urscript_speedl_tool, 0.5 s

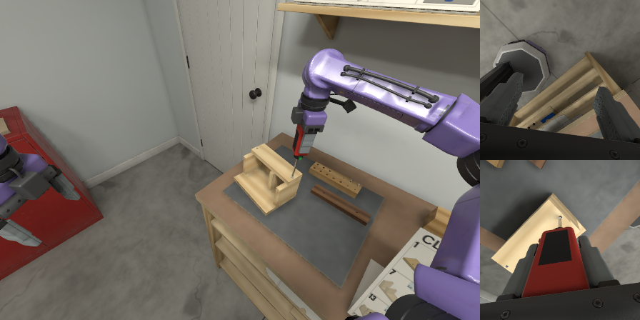R 187 355 457, 0 100 2, 3 2 -100, 46. L -370 334 201, 0 100 0, 11 0 99, 88. Base. Head -15 43. Camera 656, 0 68 73, 100 0 0

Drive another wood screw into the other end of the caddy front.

speedl(in_tool([0.000, 0.000, 0.004, 0.00, 0.00, 0.00]), a=5) # right
rq_move(156) # right
speedl(in_tool([0.000, 0.000, 0.000, 0.00, 0.00, 0.00]), a=5) # left
rq_move(15) # left
set_base([0.000, 0.000, 0.000])
set_head([0.00, 0.00])
